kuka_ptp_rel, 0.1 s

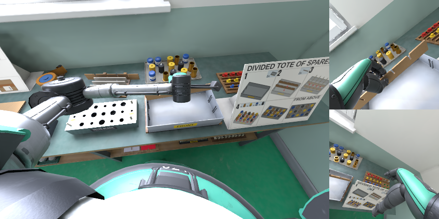R joints 10 124 32 102 117 -79 28, 418 -310 527, 0 0 -100, 100 0 0, 96, tips 15 -12 123, 21 106 124, 4 106 125, -13 107 122, -28 104 102. L joints 65 26 -81 117 14 -95 90, 462 -14 130, 21 -5 -98, -97 -13 -20, 0, tips 17 -43 122, 21 -57 124, 4 -55 123, -10 -40 67, -21 -39 59. Torso joints 281. Base. Head 8 53. Camera 109 10 521, 52 9 -85, 14 -99 -1

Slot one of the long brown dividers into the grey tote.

L: PTP_REL {A1 -0.37, A2 0.27, A3 -0.40, A4 0.00, A5 -0.46, A6 0.76, A7 -0.02}
